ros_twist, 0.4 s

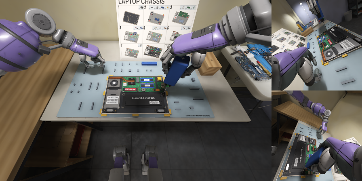R 381 -127 197, 0 0 -100, 42 91 0, 36, tips 15 20 124, 21 71 125, 4 71 125, -13 70 122. L 518 200 80, 0 0 -100, -17 99 0, 4, tips 17 -33 107, 18 -61 108, 7 -43 74, -10 -40 66. Base. Head 0 60. Camera 182 0 422, 50 0 -87, 0 -100 0

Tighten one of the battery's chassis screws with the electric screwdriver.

right_twist: {linear: {x: 0.002, y: -0.007, z: -0.006}, angular: {x: 0.00, y: 0.00, z: 0.00}}
right_gripper: {position: 0.021}
right_thumb: {thumb_x: 0.000, thumb_y: 0.000, thumb_z: 0.000}
right_index: {index_x: 0.000, index_y: 0.000, index_z: 0.000}
right_middle: {middle_x: 0.000, middle_y: 0.000, middle_z: 0.000}
right_ring: {ring_x: 0.000, ring_y: 0.000, ring_z: 0.000}
left_twist: {linear: {x: 0.000, y: 0.000, z: 0.000}, angular: {x: 0.00, y: 0.00, z: 0.00}}
left_gripper: {position: 0.004}
left_thumb: {thumb_x: 0.000, thumb_y: 0.000, thumb_z: 0.000}
left_index: {index_x: 0.000, index_y: 0.000, index_z: 0.000}
left_middle: {middle_x: 0.000, middle_y: 0.000, middle_z: 0.000}
left_ring: {ring_x: 0.000, ring_y: 0.000, ring_z: 0.000}
cmd_vel: {linear: {x: 0.000, y: 0.000}, angular: {z: 0.000}}
head: {pan: 0.00, tilt: 0.00}
